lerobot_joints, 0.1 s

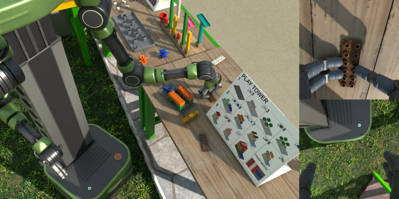R joints 1 -45 112 -1 -107 -1, 73 -222 615, 0 0 -100, 100 0 0, 126, tips 0 -75 146, 12 74 147, -12 74 147. L joints 33 15 88 -20 -68 -149, 512 544 766, 0 0 -100, 46 89 0, 19, tips 0 19 129, 12 -19 131, -12 -17 130. Torso joints 557. Base. Camera 823 -417 1942, -37 50 -79, 80 60 0
{"right_j1.pos": 1.4, "right_j2.pos": -44.7, "right_j3.pos": 111.7, "right_j4.pos": -0.9, "right_j5.pos": -107.1, "right_j6.pos": -1.4, "right_grip.pos": 100, "right_thumb_x.pos": 0.0, "right_thumb_y.pos": -74.9, "right_thumb_z.pos": 145.6, "right_index_x.pos": 11.5, "right_index_y.pos": 73.7, "right_index_z.pos": 146.7, "right_middle_x.pos": -11.5, "right_middle_y.pos": 73.7, "right_middle_z.pos": 146.7, "left_j1.pos": 33.2, "left_j2.pos": 15.1, "left_j3.pos": 88.4, "left_j4.pos": -19.7, "left_j5.pos": -68.5, "left_j6.pos": -149.1, "left_grip.pos": 15, "left_thumb_x.pos": 0.0, "left_thumb_y.pos": 18.5, "left_thumb_z.pos": 128.9, "left_index_x.pos": 11.5, "left_index_y.pos": -19.4, "left_index_z.pos": 131.0, "left_middle_x.pos": -11.5, "left_middle_y.pos": -16.7, "left_middle_z.pos": 129.9, "t1.pos": 557.2, "forward.pos": 0.0, "left.pos": 0.0, "turn_left.pos": 0.0}

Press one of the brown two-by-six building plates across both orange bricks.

{"right_j1.pos": 1.3, "right_j2.pos": -44.7, "right_j3.pos": 111.7, "right_j4.pos": -0.8, "right_j5.pos": -107.0, "right_j6.pos": -1.3, "right_grip.pos": 100, "right_thumb_x.pos": 0.0, "right_thumb_y.pos": -74.8, "right_thumb_z.pos": 145.6, "right_index_x.pos": 11.5, "right_index_y.pos": 73.6, "right_index_z.pos": 146.8, "right_middle_x.pos": -11.5, "right_middle_y.pos": 73.6, "right_middle_z.pos": 146.7, "left_j1.pos": 33.2, "left_j2.pos": 15.1, "left_j3.pos": 88.9, "left_j4.pos": -19.6, "left_j5.pos": -69.0, "left_j6.pos": -149.3, "left_grip.pos": 4, "left_thumb_x.pos": 0.0, "left_thumb_y.pos": -0.4, "left_thumb_z.pos": 115.9, "left_index_x.pos": 11.5, "left_index_y.pos": -2.3, "left_index_z.pos": 122.0, "left_middle_x.pos": -11.5, "left_middle_y.pos": -2.9, "left_middle_z.pos": 122.5, "t1.pos": 557.2, "forward.pos": 0.1, "left.pos": 0.1, "turn_left.pos": 0.0}
